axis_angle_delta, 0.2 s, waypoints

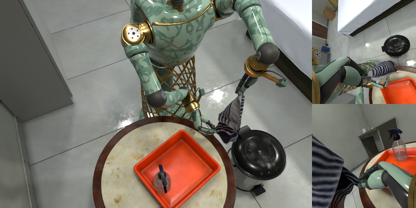R 392 12 641, 66 66 -35, 67 -73 -11, 0, tips 12 35 105, 18 43 106, 3 40 106. L 407 56 901, 11 -45 -89, 63 -66 41, 0, tips 15 -35 105, 17 -45 106, 4 -37 105. Camera 768 -386 1607, -52 20 -83, 42 91 -4

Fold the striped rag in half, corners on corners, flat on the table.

right position: -0.1 -0.9 0.2; rotation: -0.30 0.54 0.79 4.4; gripper: 0.1; thumb: 0.2 1.4 -0.5; index: -0.1 -0.8 -0.3; middle: 0.1 -0.5 -0.3
left position: -0.2 0.2 0.1; rotation: 0.01 -0.05 -1.00 13.0; thumb: -0.1 -1.3 -0.5; index: 0.0 1.2 -0.5; middle: -0.1 0.3 -0.1
